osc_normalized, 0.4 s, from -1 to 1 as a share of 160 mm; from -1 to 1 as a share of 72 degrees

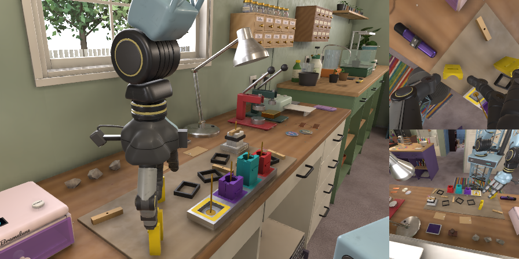R 483 337 110, 4 -2 -100, 90 -43 4, 60, tips 0 -43 176, 30 125 157, 0 41 178, -30 124 157. Camera 32 463 415, 86 -40 -32, -42 -91 1

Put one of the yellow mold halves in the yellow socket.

[-0.002, 0.006, -0.007, -0.001, -0.006, -0.005, 0.21, 0.000, 0.000, 0.000, 0.000, 0.000, 0.000, 0.000, 0.000, 0.000, 0.000, 0.000, 0.000]
